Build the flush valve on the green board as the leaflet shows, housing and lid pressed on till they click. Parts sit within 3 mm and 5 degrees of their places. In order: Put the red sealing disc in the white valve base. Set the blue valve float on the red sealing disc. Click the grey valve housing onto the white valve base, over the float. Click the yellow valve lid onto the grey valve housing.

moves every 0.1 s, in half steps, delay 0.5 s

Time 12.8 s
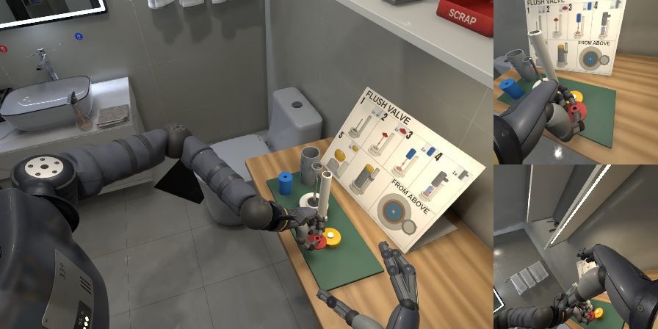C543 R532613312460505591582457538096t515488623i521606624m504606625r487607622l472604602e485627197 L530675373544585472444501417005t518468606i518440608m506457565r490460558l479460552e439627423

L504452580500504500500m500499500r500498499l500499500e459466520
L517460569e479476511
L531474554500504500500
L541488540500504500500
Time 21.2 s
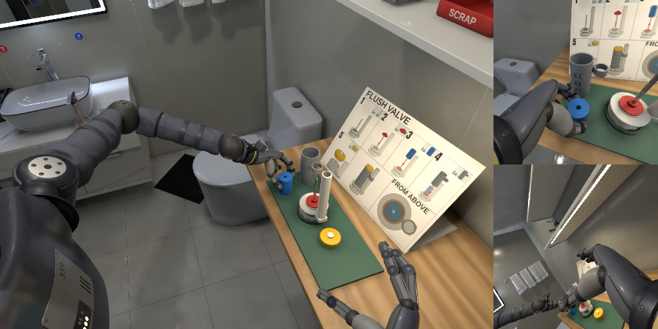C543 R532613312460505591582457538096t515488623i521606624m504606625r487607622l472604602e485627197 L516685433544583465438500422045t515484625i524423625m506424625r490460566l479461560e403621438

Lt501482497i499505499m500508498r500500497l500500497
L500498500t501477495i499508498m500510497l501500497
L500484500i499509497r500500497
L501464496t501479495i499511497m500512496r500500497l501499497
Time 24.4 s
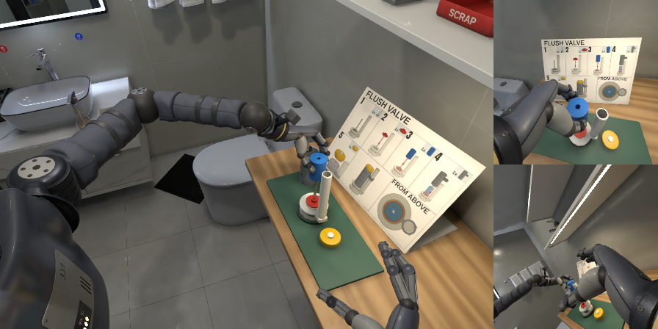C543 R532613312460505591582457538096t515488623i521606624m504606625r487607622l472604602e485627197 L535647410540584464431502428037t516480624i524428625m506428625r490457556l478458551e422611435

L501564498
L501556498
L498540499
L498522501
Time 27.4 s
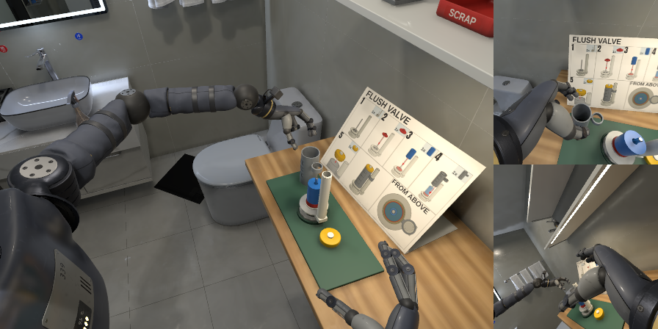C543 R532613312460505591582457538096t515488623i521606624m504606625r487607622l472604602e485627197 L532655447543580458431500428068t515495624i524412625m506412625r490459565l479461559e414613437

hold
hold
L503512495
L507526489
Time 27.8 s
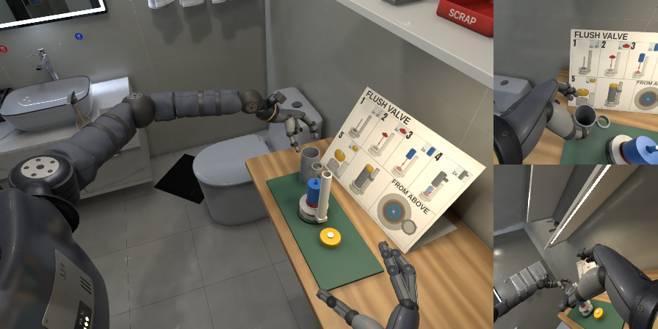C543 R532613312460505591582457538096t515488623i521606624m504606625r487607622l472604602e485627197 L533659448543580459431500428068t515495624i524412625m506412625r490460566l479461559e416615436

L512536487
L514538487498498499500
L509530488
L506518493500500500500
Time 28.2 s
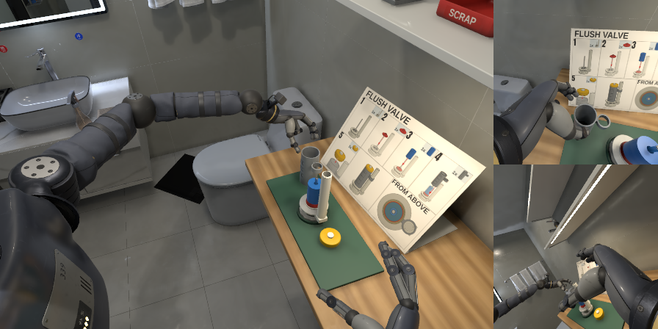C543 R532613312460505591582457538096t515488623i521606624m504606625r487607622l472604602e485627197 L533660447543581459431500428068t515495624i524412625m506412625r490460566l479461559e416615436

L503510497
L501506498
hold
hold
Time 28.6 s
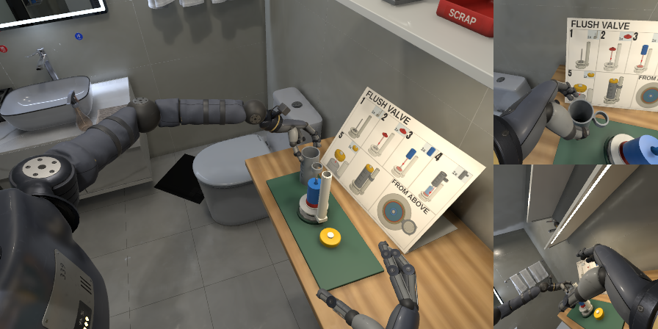C543 R532613312460505591582457538096t515488623i521606624m504606625r487607622l472604602e485627197 L536668445543580459431500427068t515495624i524412625m506412625r490460566l479461559e419618435

hold
Lt500495500i500505500m500505500
hold
Li500505500m500505500
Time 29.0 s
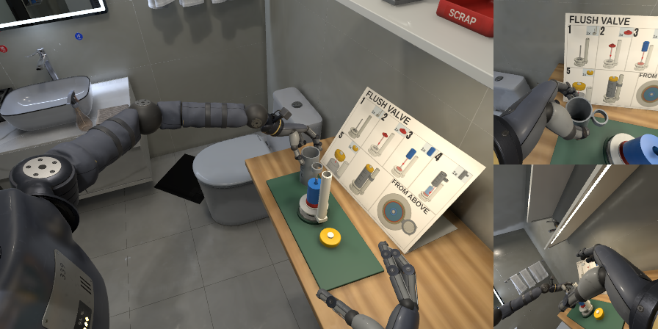C543 R532613312460505591582457538096t515488623i521606624m504606625r487607622l472604602e485627197 L536669444543580459431500428068t515495624i524412625m506412625r490460566l479461559e420619435

Lt499496500i500505500m500505500
Lt499496500i500505500m500505500
Lt500496500i500505500m500505500
Lt500501500i499500500m500501500
Lt501492500i499503500m500503499l500500499
Lt501484498i499506499m500506498r500500497l501500497
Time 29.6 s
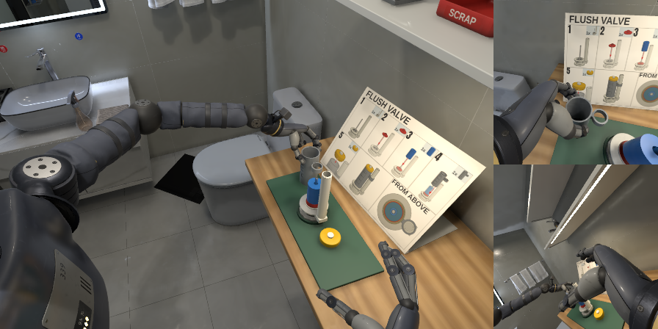C543 R532613312460505591582457538096t515488623i521606624m504606625r487607622l472604602e485627197 L536669444543580459431500428059t516491624i524417625m506416625r490460566l479461559e420619435

Lt501478497i499510499m500509498
L500492500r500500497
L500476500t501479497i499512499m500512498r500500497l501500497
L501452498e497476505
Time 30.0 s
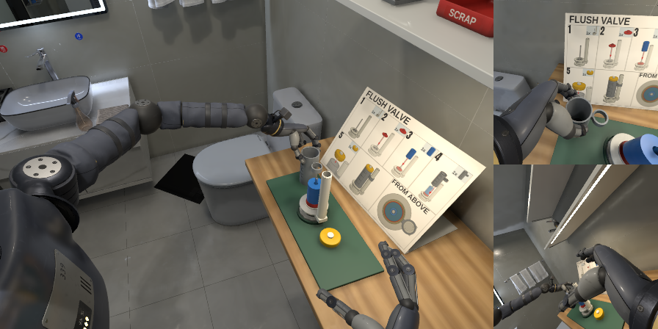C543 R532613312460505591582457538096t515488623i521606624m504606625r487607622l472604602e485627197 L536669444543580459431500428054t515490625i523421625m506420625r490460566l479461559e420619435

L499430496r500500497e494468507
L498412491m500511497r500500497l500500498e494466507
L498404485
L499406473
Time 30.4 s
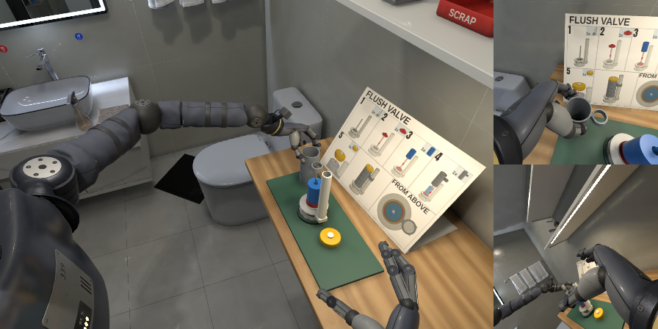C543 R532613312460505591582457538096t515488623i521606624m504606625r487607622l472604602e485627197 L536667444543580459431500428051t515487624i523421625m506421625r490460562l479461556e419618435

L501412459r499499498l500499499
L501424442
L499436425
L499450417r500499499l500499499
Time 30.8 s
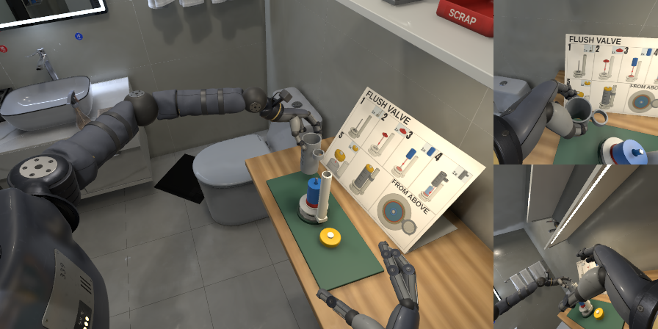C543 R532613312460505591582457538096t515488623i521606624m504606625r487607622l472604602e485627197 L536649443543580459431500427051t515488624i523422626m506421625r491460559l479461553e418611436

L498462413e512482495
L499478419e514482495
L500496436r500498499l500499499
L501514457
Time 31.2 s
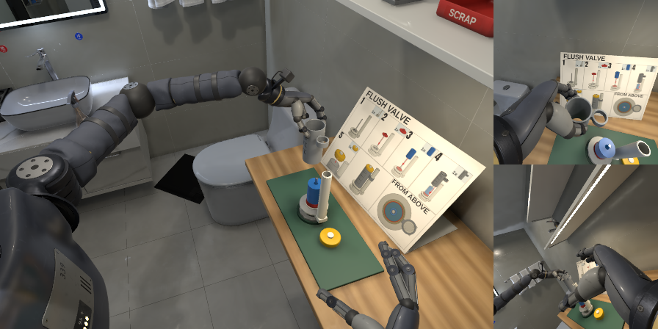C543 R532613312460505591582457538096t515488623i521606624m504606625r487607622l472604602e485627197 L536634433543580459431500427051t515488624i523422626m506421625r490459557l479460552e418607436

L498528477
L499532489
L499526498
L501516498
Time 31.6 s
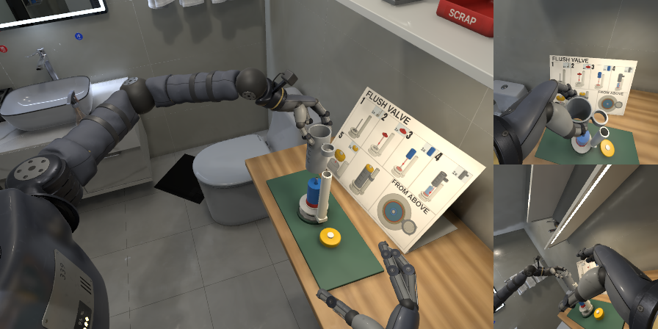C543 R532613312460505591582457538096t515488623i521606624m504606625r487607622l472604602e485627197 L536627415543580459431500427051t515488624i523422626m506421625r490458557l478459551e420603436

L500510500
L500506500
hold
hold
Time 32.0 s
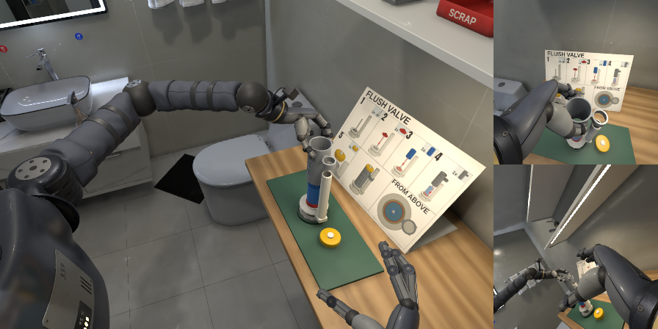C543 R532613312460505591582457538096t515488623i521606624m504606625r487607622l472604602e485627197 L536633410543580459431500427051t515488624i523422626m506421625r490457556l478458550e421605436

hold
L498506499500498500500
L496514499
L496518499
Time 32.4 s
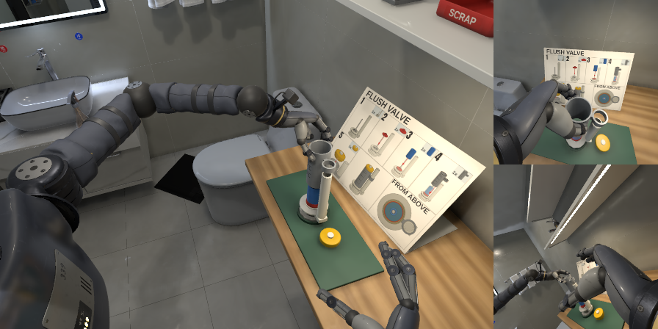C543 R532613312460505591582457538096t515488623i521606624m504606625r487607622l472604602e485627197 L536635410543580459431500428051t515488624i523422626m506421625r490457556l478458550e421606436

L498520499
L498522499
L500526500
L500540500
L500556500
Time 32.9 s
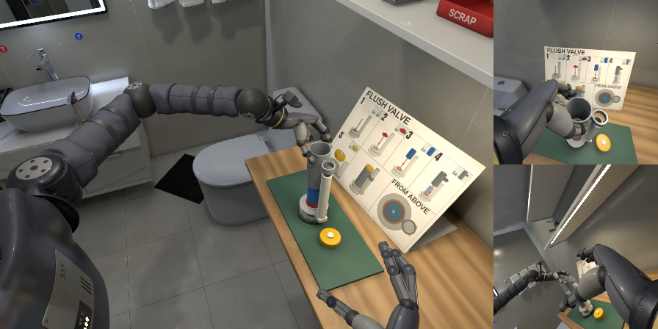C543 R532613312460505591582457538096t515488623i521606624m504606625r487607622l472604602e485627197 L536637410543580459432500427051t515488624i523422626m506421625r490457556l478458550e420607436

L500560500
L500556500e501516498
L498542499e498508499
L498526499
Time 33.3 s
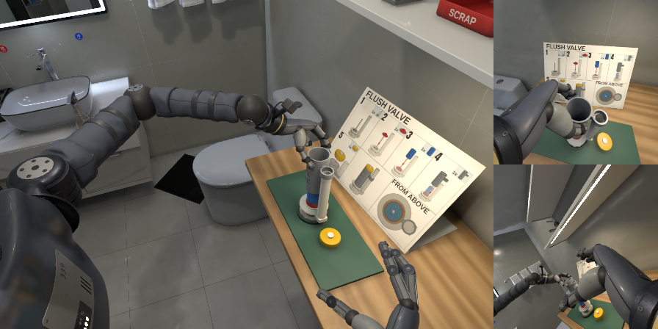C543 R532613312460505591582457538096t515488623i521606624m504606625r487607622l472604602e485627197 L536643410543580459432500427051t515488624i523422626m506421625r490457556l478458550e420610436

L498514499
L500506500
Lt501479497i500510498m499510498
hold
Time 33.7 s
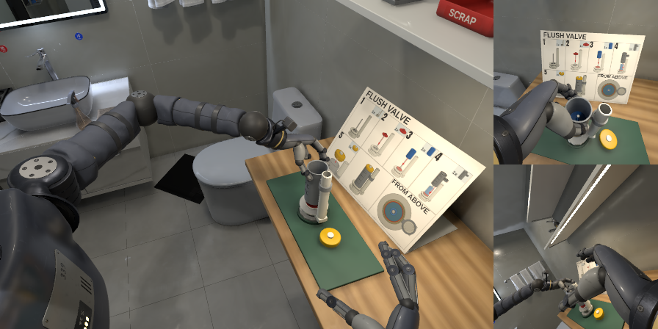C543 R532613312460505591582457538096t515488623i521606624m504606625r487607622l472604602e485627197 L536655410543580459432500427051t515488624i523422626m506421625r490457556l478458550e420613435

hold
hold
L501500498t501472495i499513498m500513497l500500501
L501502498t504452483i498524494m500523492r500501501
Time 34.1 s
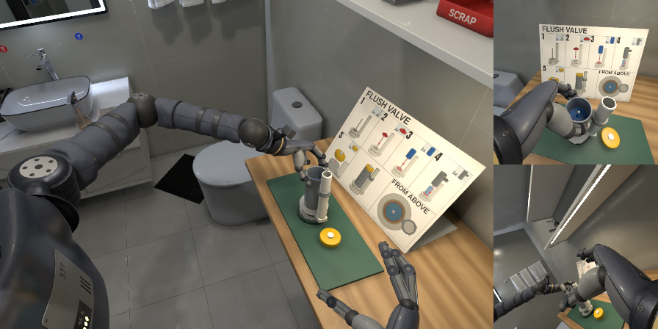C543 R532613312460505591582457538096t515488623i521606624m504606625r487607622l472604602e485627197 L535659410543580459432500427051t515488624i524422626m506421625r490457556l478458550e420614435

L500510500t507437469i496533490m499532487l501500501
L499518502t508437468i496534489m499533486
L498526501t508437467i496535488m500534486r500499499
L498536501i497536488
L499538502l500500499
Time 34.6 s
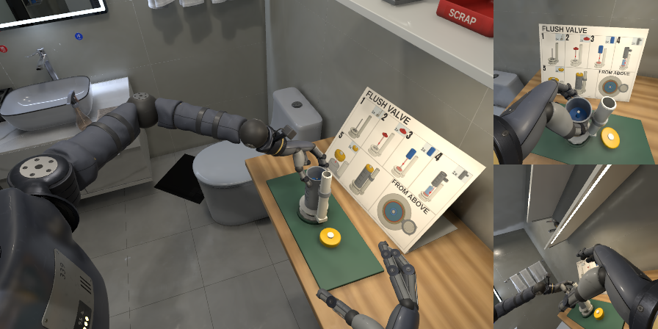C543 R532613312460505591582457538096t515488623i521606624m504606625r487607622l472604602e485627197 L536659410543580459432500427050t515487624i525422625m506421625r490457556l478458551e420614435

L500540500
hold
L500534500
L502526501
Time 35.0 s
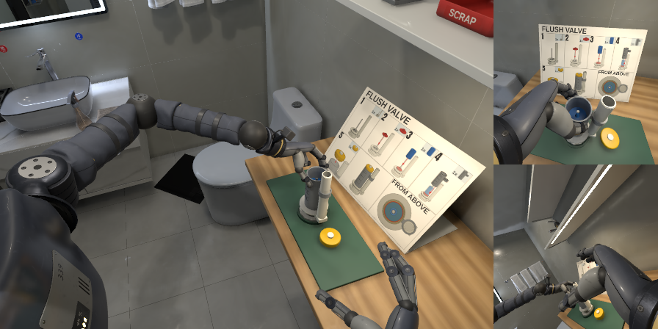C543 R532613312460505591582457538096t515488623i521606624m504606625r487607622l472604602e485627197 L535659410545579459432501427049t517486625i525423625m509422625r490457556l479458551e420615435

L500514500
L500504500
L501494498499500502500
L501490498t506436465i495534488
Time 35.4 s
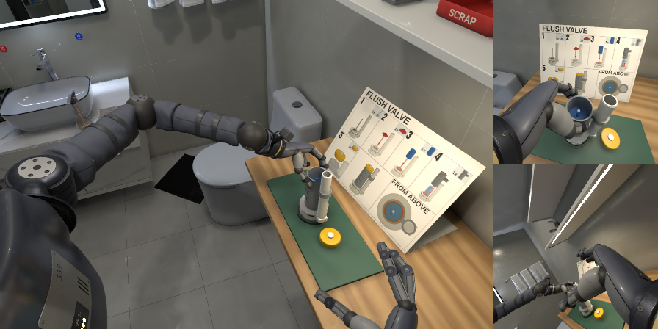C543 R531613312460505591582457538096t515488623i521606624m504606625r487607622l472604602e485627197 L535660410545579459432501427049t519486625i526423625m510422624r490457556l478458551e420616435

L500488500
hold
L500496500
L500498500
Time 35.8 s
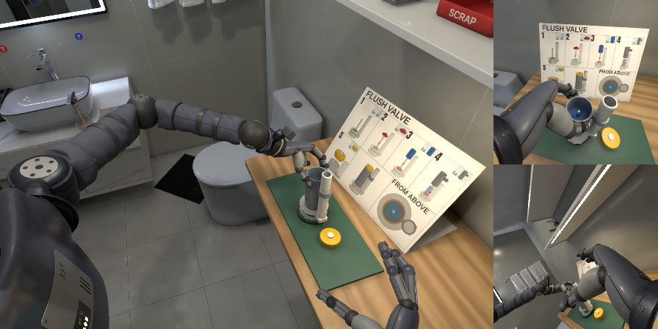C543 R532613312460505591582457538096t515488623i521606624m504606625r487607622l472604602e485627197 L535659410544580459432499427049t516487625i526424625m510423625r490457556l478458551e420615435

hold
Lt511435465i493533489
hold
hold
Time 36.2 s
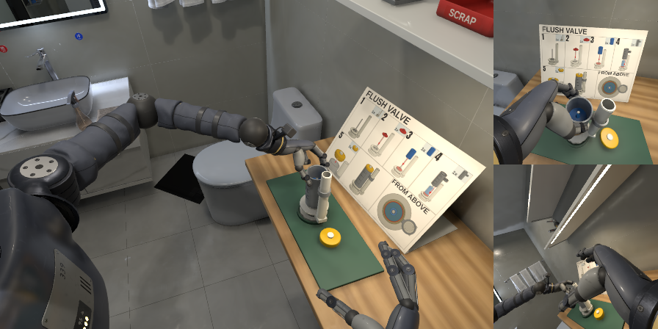C543 R532613312460505591582457538096t515488623i521606624m504606625r487607622l472604602e485627197 L536658410544580458432499427049t515487625i527425625m511423625r490457556l478458551e420615435

L500496500
L500492500
hold
L498502499
L498512499
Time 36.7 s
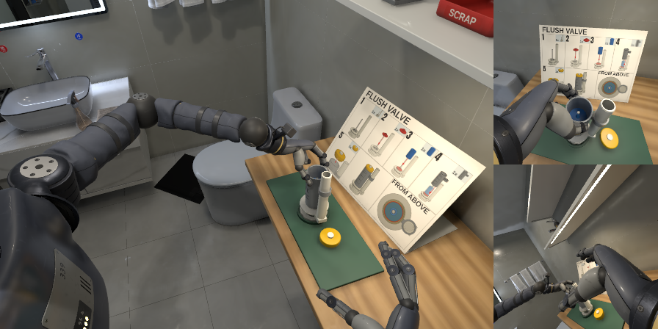C543 R532613312460505591582457538096t515488623i521606624m504606625r487607622l472604602e485627197 L536657410544580459432499427049t517488625i525424625m510423625r490457556l478458551e420614435

L500520500
L500522500
L500522500e502504499
L498530499e502504499
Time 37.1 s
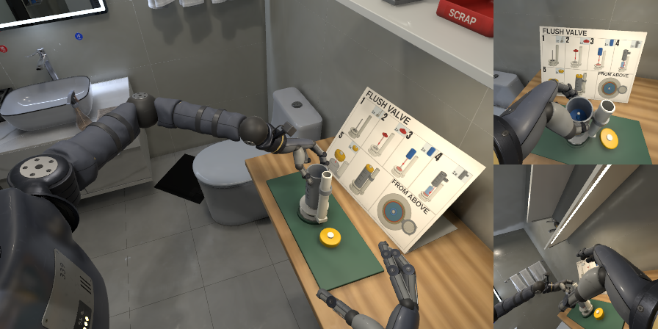C543 R532613312460505591582457538096t515488623i521606624m504606625r487607622l472604602e485627197 L536656410544580459432500427049t518488625i525424625m510423625r490457556l478458551e420614435

L498540499
L500546500t504435466
L500548500
hold
